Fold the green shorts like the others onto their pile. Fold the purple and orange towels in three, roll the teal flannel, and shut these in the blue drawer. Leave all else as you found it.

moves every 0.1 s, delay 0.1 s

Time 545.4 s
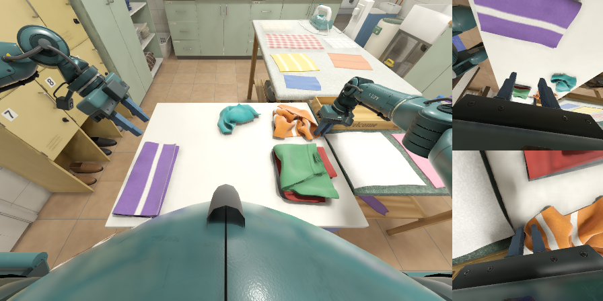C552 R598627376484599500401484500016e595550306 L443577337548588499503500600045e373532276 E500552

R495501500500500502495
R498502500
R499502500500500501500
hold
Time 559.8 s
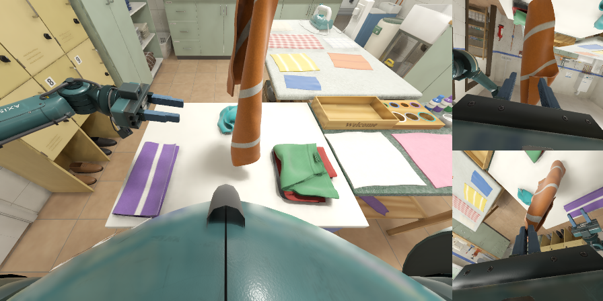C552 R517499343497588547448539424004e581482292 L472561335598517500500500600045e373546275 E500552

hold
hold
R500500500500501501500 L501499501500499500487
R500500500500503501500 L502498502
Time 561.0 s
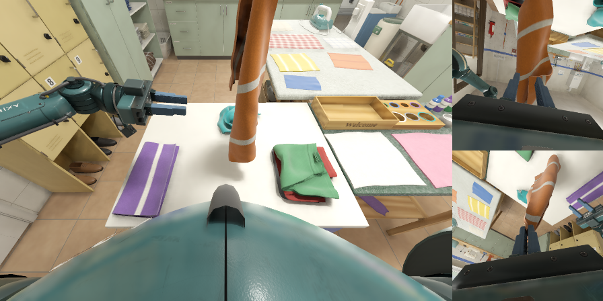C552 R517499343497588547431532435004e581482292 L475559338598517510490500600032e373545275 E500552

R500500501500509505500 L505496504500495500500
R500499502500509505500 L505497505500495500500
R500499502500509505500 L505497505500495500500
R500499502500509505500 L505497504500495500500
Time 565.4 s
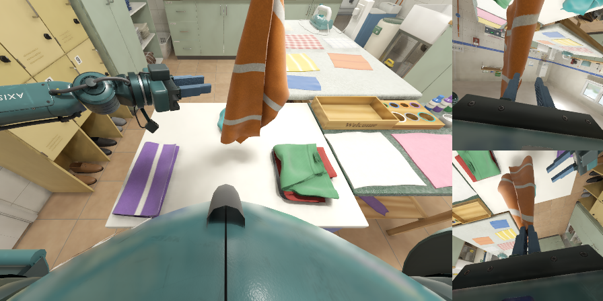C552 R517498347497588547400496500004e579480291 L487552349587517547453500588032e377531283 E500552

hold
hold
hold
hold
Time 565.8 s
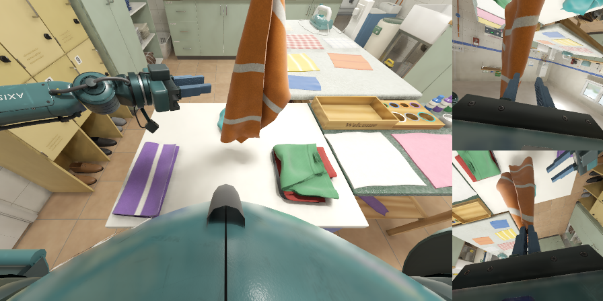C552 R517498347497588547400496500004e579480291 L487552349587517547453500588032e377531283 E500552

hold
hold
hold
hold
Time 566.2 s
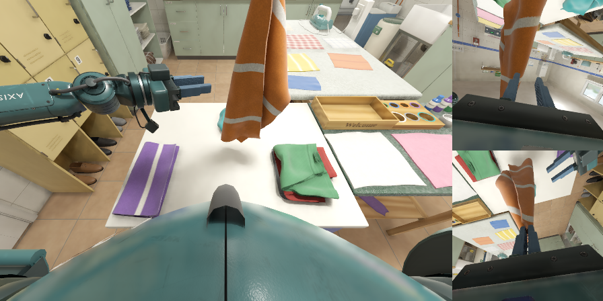C552 R517498347497588547400496500004e579480291 L487552349587517547453500588032e377531283 E500552

hold
hold
hold
hold
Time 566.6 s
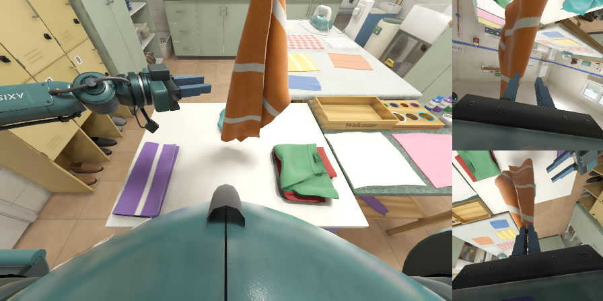C552 R517498347497588547400496500004e579480291 L487552349587517547453500588032e377531283 E500552

hold
hold
hold
hold
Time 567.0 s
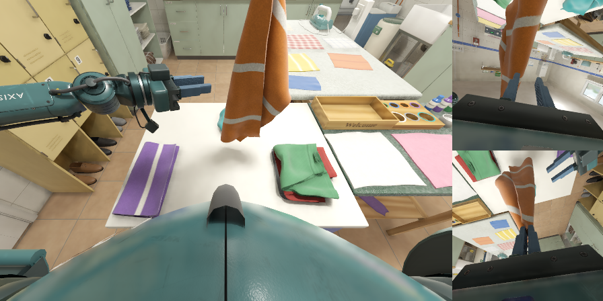C552 R517498347497588547400496500004e579480291 L487552349587517547453500588032e377531283 E500552

hold
hold
hold
hold
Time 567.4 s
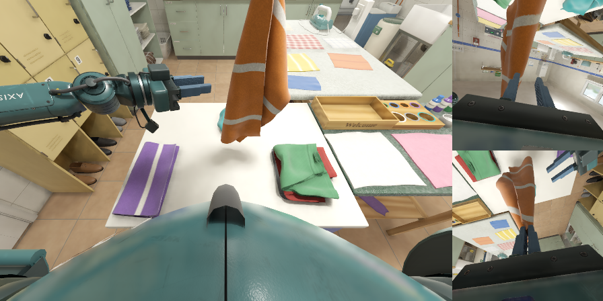C552 R517498347497588547400496500004e579480291 L487552349587517547453500588032e377531283 E500552

hold
hold
hold
hold
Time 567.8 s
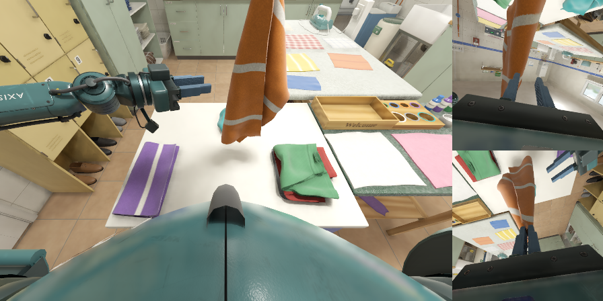C552 R517498347497588547400496500004e579480291 L487552349587517547453500588032e377531283 E500552

hold
hold
hold
hold
L501500504500502500504
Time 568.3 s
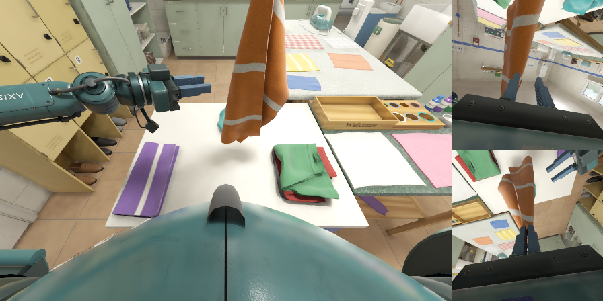C552 R517498347497588547400496500004e579480291 L487552349587517547453500588032e377531283 E500552

L502500508500504500500
L502501512500507500500
L502500514500510500500
L503500516500512500500
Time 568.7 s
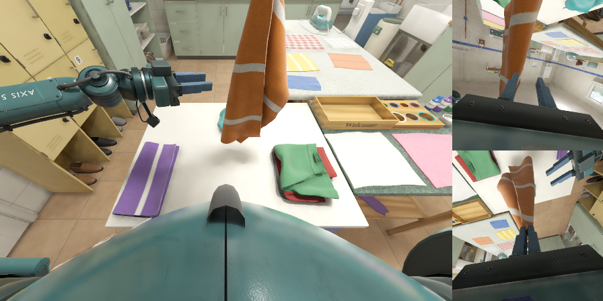C552 R517498347497588547400496500004e579480291 L488552352590517540459500591036e378535284 E500552

L504500517500513500500
L505501517500513500500
L506501515500513500500
L510500514500513500500
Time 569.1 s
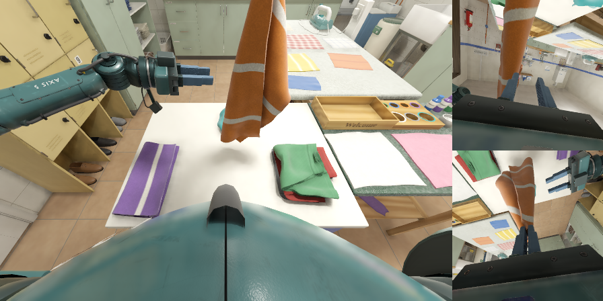C552 R517498347497588547400496500004e579480291 L489552359596517522477500597036e384544291 E500552

L514501513500512500500
L518501512500510500500
L519501510500509500500
L516500507500507500500
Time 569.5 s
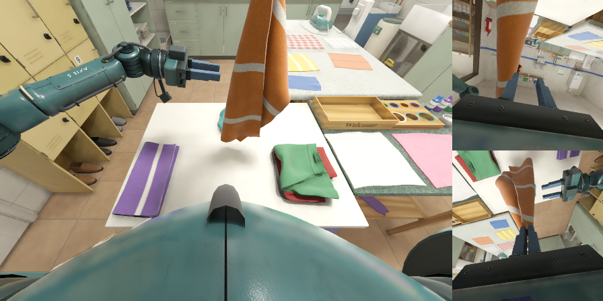C552 R517498347497588547400496500004e579480291 L495552364598517506494500600036e394547300 E500552

L512501504500505500500
L506501502
L502500501
hold
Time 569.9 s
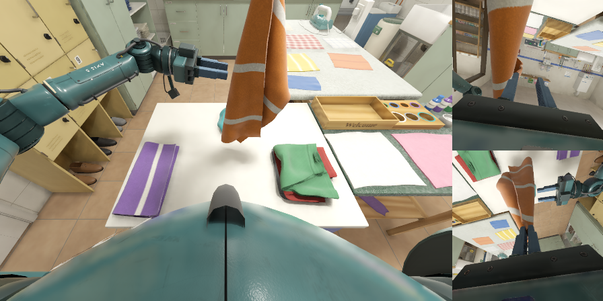C552 R517498347497588547400496500004e579480291 L500553366599517500500500600036e401547305 E500552

hold
hold
hold
hold
L500500499500500500492
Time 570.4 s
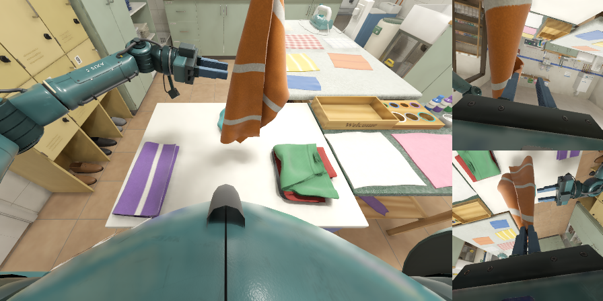C552 R517498347497588547400496500004e579480291 L500553366599517500500500600036e401547305 E500552

L501499497500498500500
L502498494500495500500
R500499500 L503497491500492500500
L504495489501490500500
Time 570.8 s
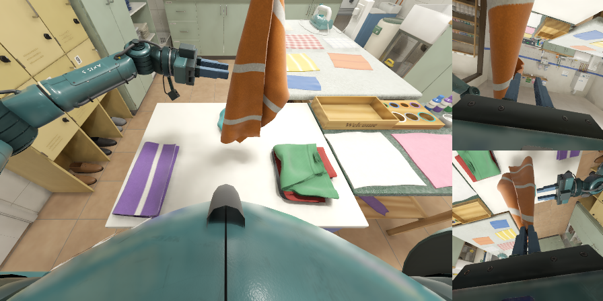C552 R517498347497588547400496500004e579480291 L500552364598517505495500600028e400547304 E500552

L506495489501488500500
L508496490500487500500
L510496493500488500500
L510497497500489500500
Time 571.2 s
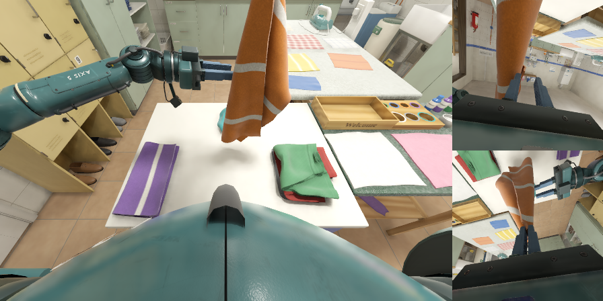C552 R517497347497588547400496500004e579480291 L503550360596517522478500598028e393544300 E500552

L511499499
L513500500
L515500502500500500500
L516500504
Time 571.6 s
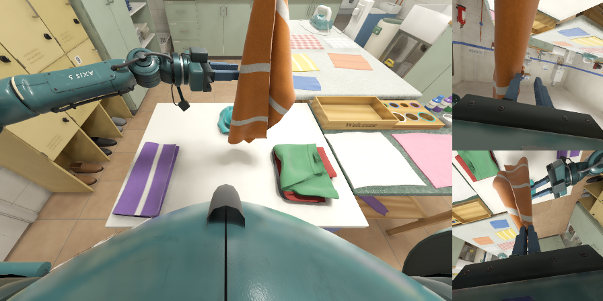C552 R517497347497588547400496500004e579480291 L508550360594517529471499596028e394539301 E500552

L517500505
L516500507
L513500507
L509500506
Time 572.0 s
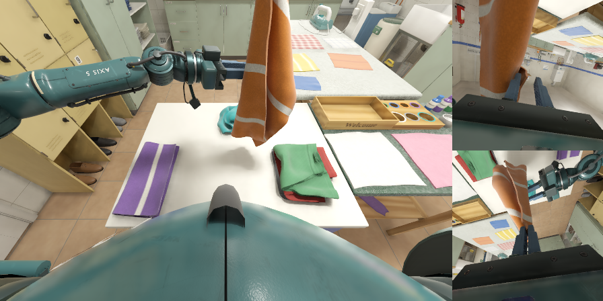C552 R517497347497588547400496500004e579480291 L515550362594517529471499596028e399538305 E500552

L505500503
hold
hold
hold
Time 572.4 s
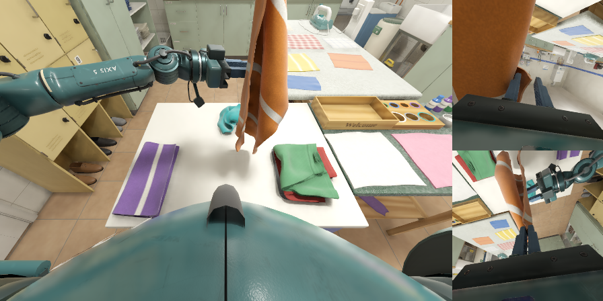C552 R517497347497588547400496500004e579480291 L517550363594517529471499596028e402538307 E500552

hold
hold
hold
hold
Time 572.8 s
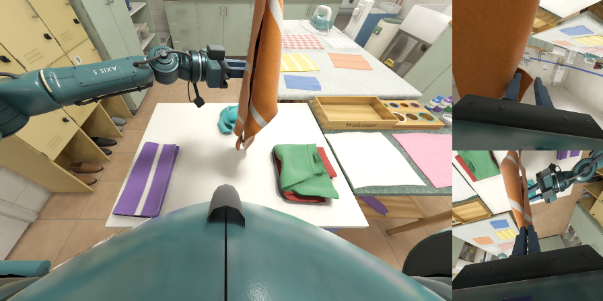C552 R517497347497588547400496500004e579480291 L516550363594517529471499596028e402538307 E500552

hold
hold
hold
hold
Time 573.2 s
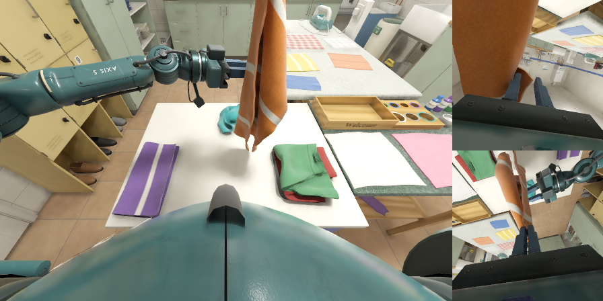C552 R517497347497588547400496500004e579480291 L516550363594517529471499596028e402538307 E500552

hold
hold
hold
hold
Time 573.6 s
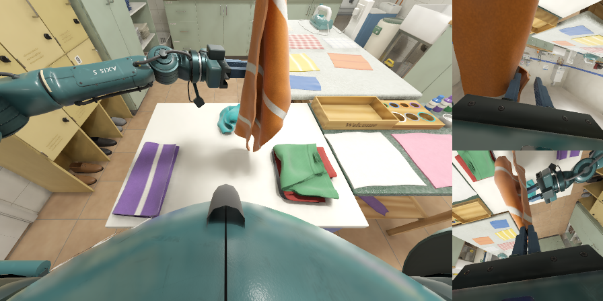C552 R517497347497588547400496500004e579480291 L516550363594517529471499596028e402538307 E500552

hold
hold
hold
hold
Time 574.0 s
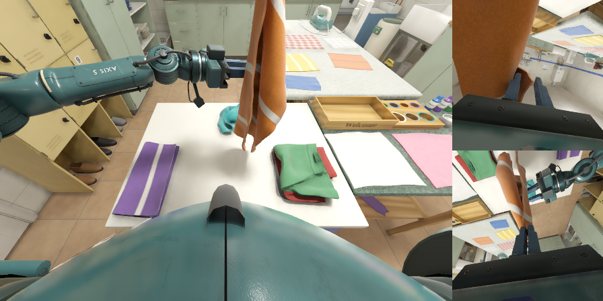C552 R517497347497588547400496500004e579480291 L516550363594517529471499596028e402538307 E500552

hold
hold
hold
hold
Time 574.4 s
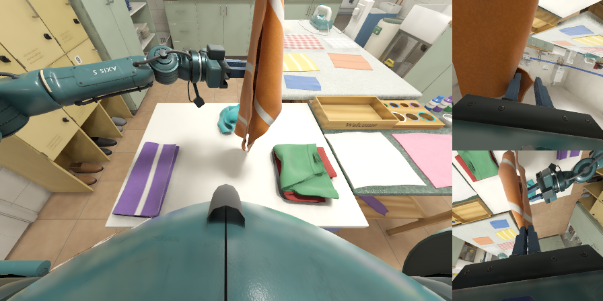C552 R517497347497588547400496500004e579480291 L516550363594517529471499596028e402538307 E500552

hold
hold
hold
hold
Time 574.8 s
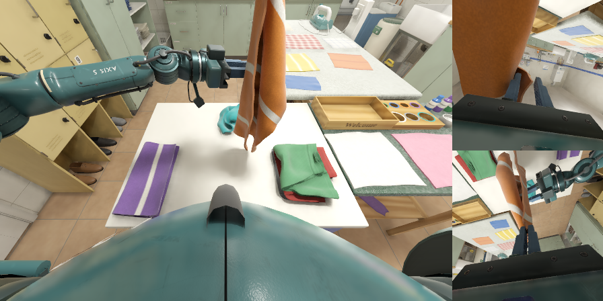C552 R517497347497588547400496500004e579480291 L516550363594517529471499596028e402538307 E500552

hold
hold
hold
hold
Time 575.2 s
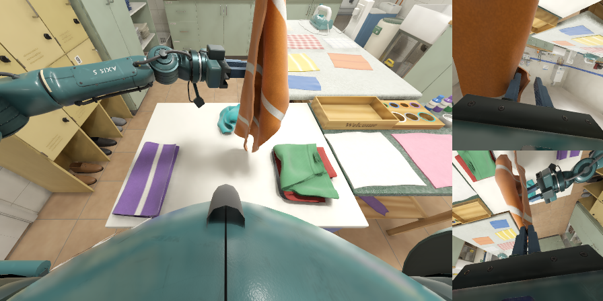C552 R517497347497588547400496500004e579480291 L516550363594517529471499596028e402538307 E500552

hold
hold
hold
hold
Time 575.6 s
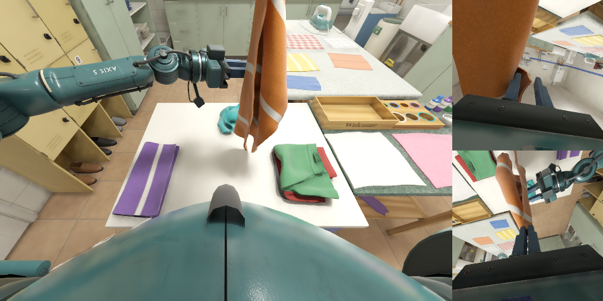C552 R517497347497588547400496500004e579480291 L516550363594517529471499596028e402538307 E500552

L502500502500502500500
L505501503499503500500
L506502504499504500500
L506502504500505500500
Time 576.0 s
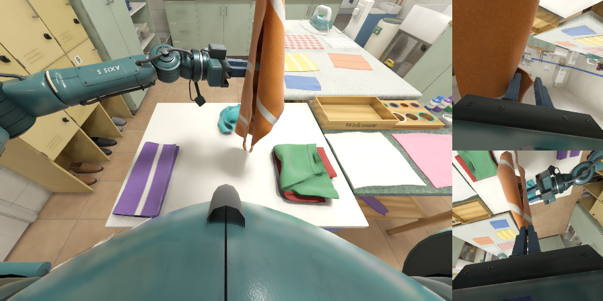C552 R517497347497588547400496500004e579480291 L518550364595517526473500596028e403540307 E500552

L505502504500505500500
L505502504500504500500
hold
L502500501
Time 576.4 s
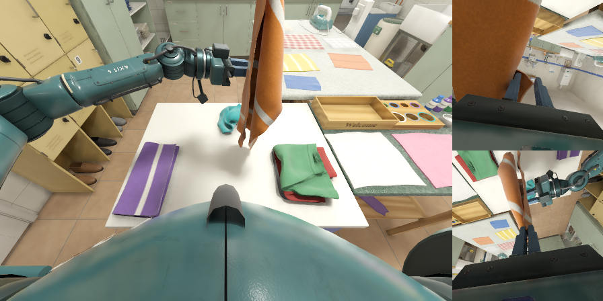C552 R517497347497588547400496500004e579480291 L520551366596517520480500598028e407543309 E500552

hold
hold
hold
hold
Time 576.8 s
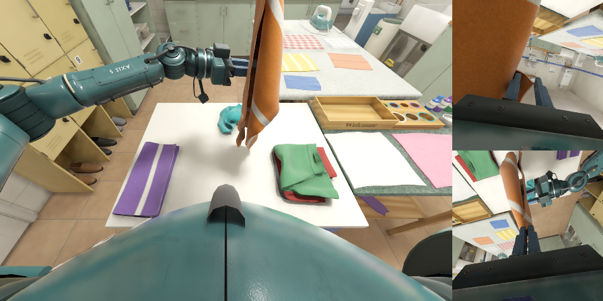C552 R517497347497588547400496500004e579480291 L520551366596517520480500598028e408543309 E500552

hold
hold
hold
hold
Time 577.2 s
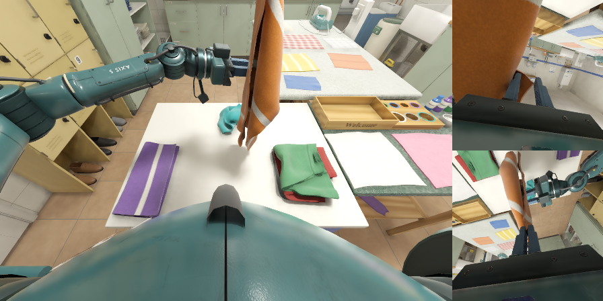C552 R517497347497588547400496500004e579480291 L520551366596517520480500598028e408543309 E500552

hold
hold
hold
hold
